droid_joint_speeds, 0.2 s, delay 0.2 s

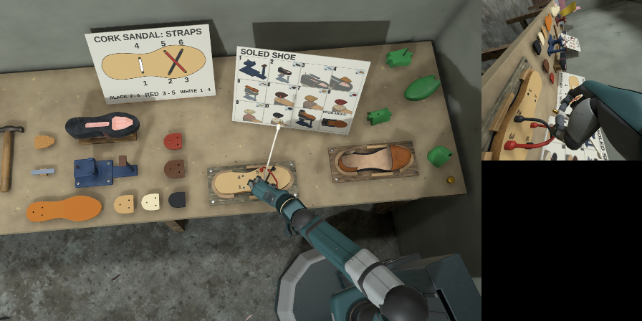R joints 73 6 130 -17 -43, 207 -512 127, -25 -59 -77, 76 -61 22, 1, tips 18 35 106, 21 57 108, 6 45 62. Torso joints 481. Base. Camera 394 -233 1482, -10 -26 -96, -93 35 0

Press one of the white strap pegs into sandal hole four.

[-0.09, 0.32, -0.24, -0.30, -0.62, 1.00, 0.003, 0.021, -0.011, 0.004, -0.016, -0.011, 0.000, 0.000, 0.000, 0.000, 0.000, 0.000, 0.00]
